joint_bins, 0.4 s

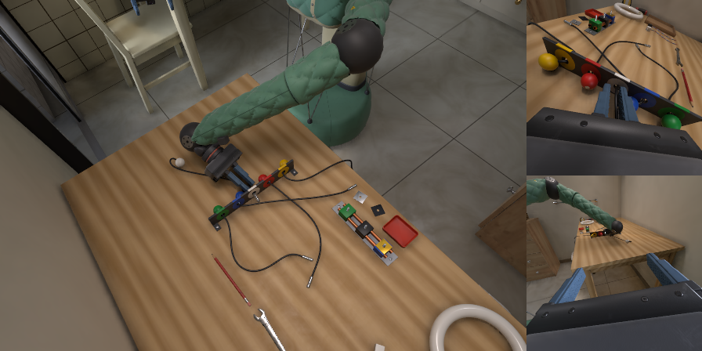R joints 33 68 -28 123 -53 36 -59, 680 -248 948, 35 92 -15, 93 -32 18, 110. L joints 104 34 -130 83 -113 113 147, 864 452 784, -15 90 -42, 98 20 8, 16. Torso joints 477. Camera 1080 892 1642, -27 -43 -86, -74 66 -10

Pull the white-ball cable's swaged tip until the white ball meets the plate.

128 128 128 128 128 128 128 255 140 141 138 142 128 115 118 83 128
